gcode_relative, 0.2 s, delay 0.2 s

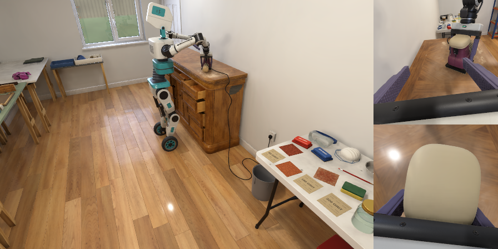R 525 -97 977, 18 30 -94, 86 -52 0, 98. L 602 135 1117, 17 -94 -31, -98 -18 0, 128. Base. Camera -571 -2288 1669, 30 80 -52, 93 -37 -4

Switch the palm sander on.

T1 G91 G1 X-18.0 Y9.2 Z-0.2 A-0.5 B-0.3 C2.1 S87.8
T2 G91 G1 X3.1 Y-27.2 Z-14.9 A7.0 B1.0 C-1.3 S128.0
